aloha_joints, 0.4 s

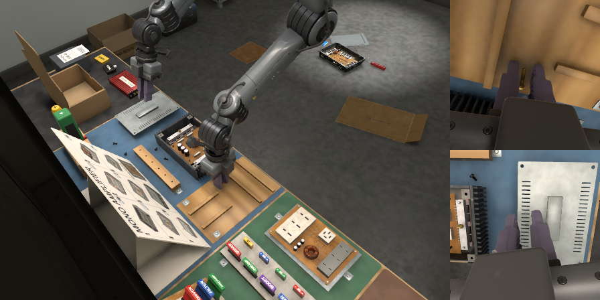R joints -35 -2 -2 108 -2 -53 -10, 276 -209 133, 34 7 -94, 20 -98 0, 17. L joints -15 -6 -9 75 16 -60 90, 276 161 15, 0 0 -100, 99 12 0, 17. Torso joints 767. Base. Camera 645 677 868, -40 -53 -75, -74 66 -7
[-0.264, -0.108, -0.155, 1.307, 0.286, -1.039, 1.564, 0.18, -0.615, -0.037, -0.030, 1.884, -0.032, -0.926, -0.174, 0.18, 0.767, 0.000, 0.000, 0.000]

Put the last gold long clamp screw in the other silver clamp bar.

[-0.262, -0.108, -0.156, 1.305, 0.288, -1.042, 1.564, 0.06, -0.614, -0.037, -0.030, 1.884, -0.032, -0.926, -0.174, 0.18, 0.767, 0.000, 0.000, 0.000]
